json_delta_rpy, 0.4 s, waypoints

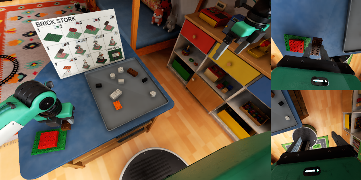R 422 -331 306, 0 0 -100, 0 -100 0, 110. L 458 347 85, 1 0 -100, -22 -98 0, 31. Base. Camera 199 184 607, 49 -27 -83, -37 -92 8

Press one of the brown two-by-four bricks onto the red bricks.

{"right": {"position": {"x": 0.1, "y": -0.1, "z": -0.2}}, "left": {"position": {"x": -16.8, "y": 92.5, "z": -9.0}, "rotation": {"roll": 0.3, "pitch": 0.1, "yaw": 0.7}, "grip": 0.18}, "base": {"forward": -0.1, "left": -0.1, "turn_left": 0.0}}
